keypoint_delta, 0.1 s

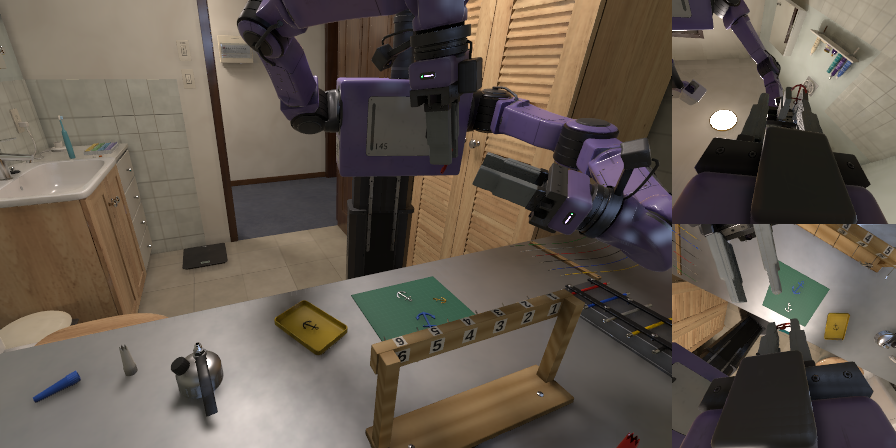R 153 108 468, 19 98 4, -54 14 -83, 19. L 218 133 463, -86 -24 46, -50 15 -85, 42. Camera 406, 0 43 90, 100 -1 0

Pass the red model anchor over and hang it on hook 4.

R496549470496504483490500498 L529511495500500499500500499
